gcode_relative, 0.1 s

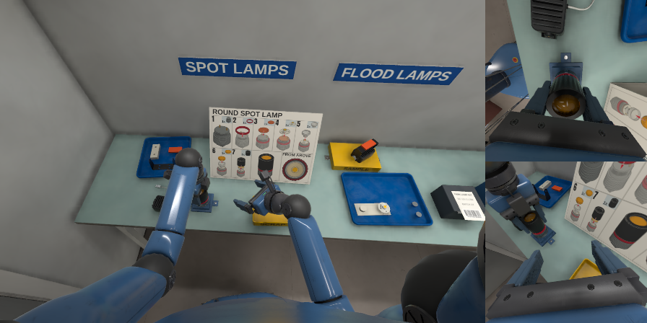R 474 -78 147, 60 48 -64, 62 -78 0, 94. L 529 96 78, 0 0 -100, 93 -38 0, 58. Base. Camera 102 -9 887, 56 -7 -82, -13 -99 0

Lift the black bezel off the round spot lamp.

T2 G91 G1 X0.1 Y0.0 Z0.0 A0.0 B0.3 C10.5 S48.0
